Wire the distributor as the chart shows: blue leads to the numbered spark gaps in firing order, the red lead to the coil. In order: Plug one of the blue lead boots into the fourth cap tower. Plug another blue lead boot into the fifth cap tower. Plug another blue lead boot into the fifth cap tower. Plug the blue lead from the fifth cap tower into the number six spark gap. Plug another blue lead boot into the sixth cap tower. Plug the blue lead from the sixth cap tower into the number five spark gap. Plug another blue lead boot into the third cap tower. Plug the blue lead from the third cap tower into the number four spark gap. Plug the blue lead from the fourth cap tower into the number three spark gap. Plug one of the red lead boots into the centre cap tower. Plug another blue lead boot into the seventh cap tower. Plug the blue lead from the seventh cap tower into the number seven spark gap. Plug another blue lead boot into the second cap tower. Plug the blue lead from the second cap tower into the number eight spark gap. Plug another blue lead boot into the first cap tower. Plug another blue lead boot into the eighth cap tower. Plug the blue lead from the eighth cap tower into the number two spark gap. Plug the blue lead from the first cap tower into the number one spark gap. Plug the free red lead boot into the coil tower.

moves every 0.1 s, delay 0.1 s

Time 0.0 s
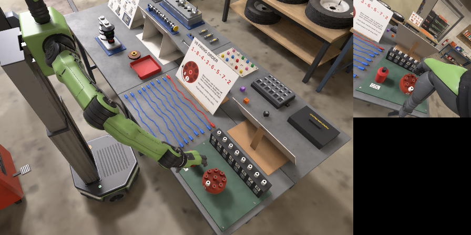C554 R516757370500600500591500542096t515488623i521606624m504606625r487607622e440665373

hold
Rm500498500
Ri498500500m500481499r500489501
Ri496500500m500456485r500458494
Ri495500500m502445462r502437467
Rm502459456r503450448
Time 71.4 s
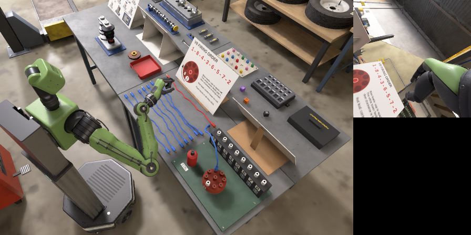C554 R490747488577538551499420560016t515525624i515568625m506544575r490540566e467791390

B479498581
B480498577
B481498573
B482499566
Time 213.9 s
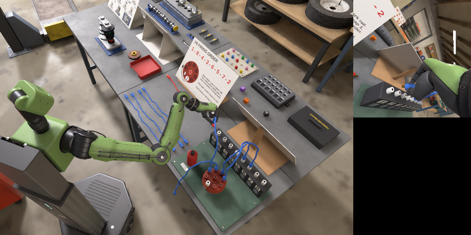C554 R551764434538584461592470526003t515533624i516557625m507545563r490543556e481771391

R544497458487500503500
R543505457487500504500
R541513457487499505500
R535523463489498505500
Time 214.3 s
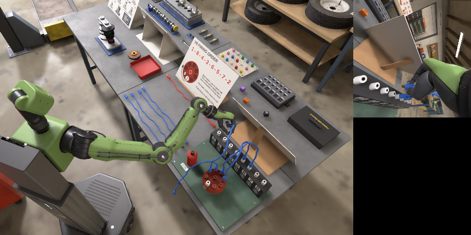C554 R569764416533577446593481530003t515533624i516557625m507545563r490543556e483764388

R527529470491498505500
R516532482494500503500
R506530494
R500519501
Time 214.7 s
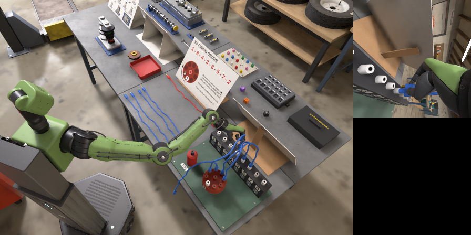C554 R579777405529572438594490533003t515533624i516557625m507545563r490543556e483763387

R499507501
hold
hold
hold
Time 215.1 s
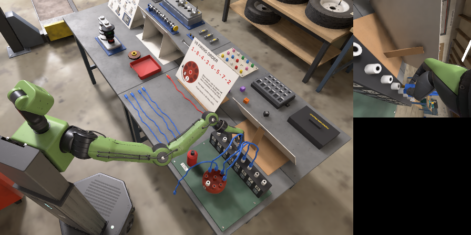C554 R579779405529572437594490533003t515533624i516557625m507545563r490543556e483764387

hold
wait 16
R500501500
R500502500
R500503501
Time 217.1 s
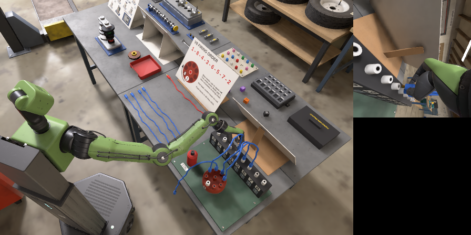C554 R579779405529572437594490533003t515533624i516557625m507545563r490543556e483764387

R500503501
R500504500
R500504500
R500504500
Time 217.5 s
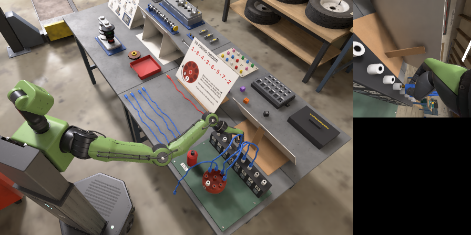C554 R579781405529572437594490533003t515533624i516557625m507545563r490543556e483765387

R500503501
R499503501
R499503500
Rt508539479r500501500
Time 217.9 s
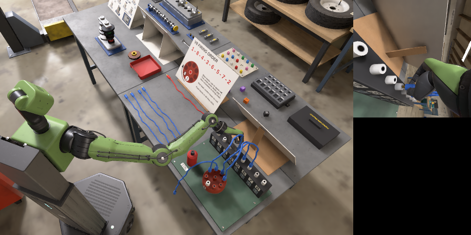C554 R579782405529572437594490533003t514533624i516557625m507545563r490543556e483765387

R500502500
hold
R500501500501500500500
hold
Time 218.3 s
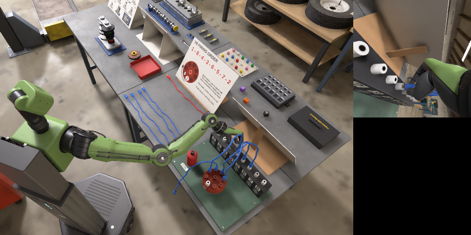C554 R578782405529572437594490533003t515533624i516557625m507545563r490544556e483765387

hold
R500502500500500500500
R500503500
R500504499
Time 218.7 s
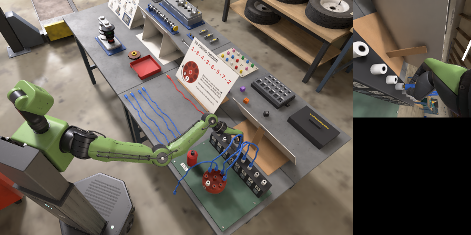C554 R578782405529572437594490532003t515533624i516558625m507545563r490544556e483765387

R501505499
R501505500
R501506500
hold
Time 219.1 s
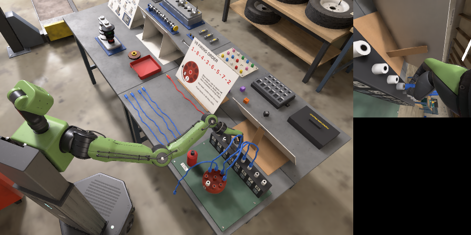C554 R578783405529572437594490532003t515533624i516558625m507545563r490544556e483766386

hold
hold
R500506500
R500508499500501500500
R500510499
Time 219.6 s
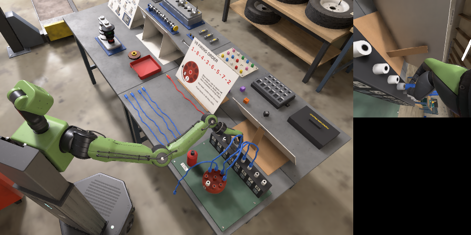C554 R578783405529572437594489532003t514534623i516559625m507545563r490544556e483766386

R500512499500501501500
R499513499t508536481
R499514499500502502500
R499514498t507536480i510456474
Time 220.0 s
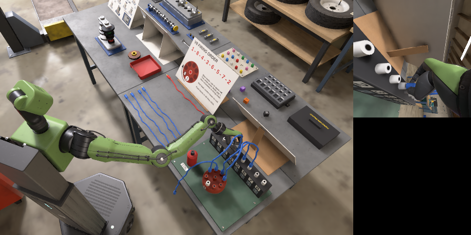C554 R578784405530572437594488531001t514537622i515561626m507545563r490544556e483767386

R499514499
R499511499
R500511499500501502500
hold
hold
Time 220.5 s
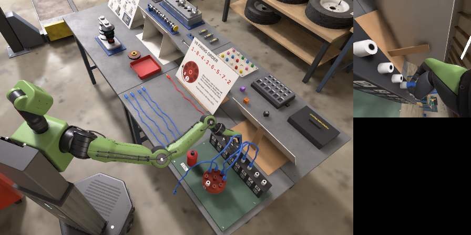C554 R577786405529572437595488530000t513540622i515564626m507545563r490544556e482767385

R502506500500500501500t506529485i509457478r500499500
R503502501500499500500t504514494i505473489m500501503r500498504
R504501502t502495501i501495497m500497506r500499505
R503502501500499501500t501489502i500504499m500499506r500497507
R502502501500499501500t501489502i499506500r500498508
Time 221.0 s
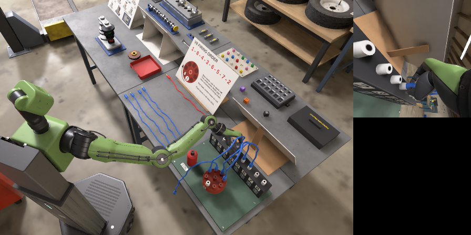C554 R578785405529573438594488531003t514534623i515562625m507543568r490542560e482767385

R501499502500499500500t501491502m500500502r500499507
R497486508500498500500t501497500i500502500m500500502r500500505
R492473517500496500500t500501500m499500502
R484464529499492499500m499500502r500500499
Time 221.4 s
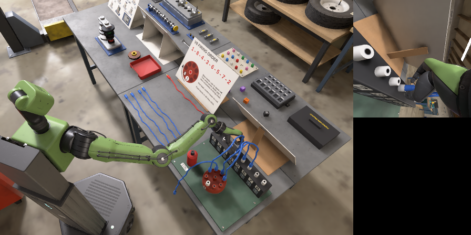C554 R577780409531573439593489534015t515526624i515567625m507543571r490540569e483766387

R476462538498489497500m500500502
R468466544496486495500m500500502r500500498
R461473547496484493500t500499500
R456479547496483491500
